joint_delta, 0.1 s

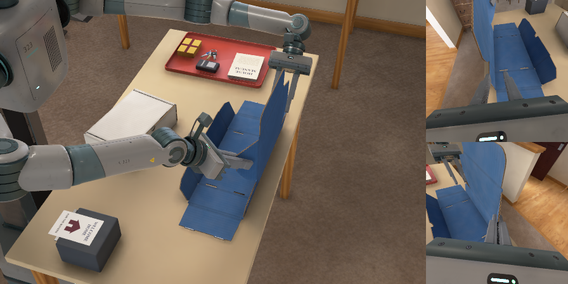R joints 107 44 -117 99 91 -21 10, 770 -144 160, 56 57 -60, 73 -69 2, 2. L joints 76 28 -65 41 119 -85 -83, 792 188 81, -2 -78 -62, -100 2 0, 36. Torso joints 588. Base. Camera 967 -1016 1106, -22 68 -70, 95 30 -1

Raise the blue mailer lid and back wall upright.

R501499498500493503506498 L478447513438507518462500 B500500500
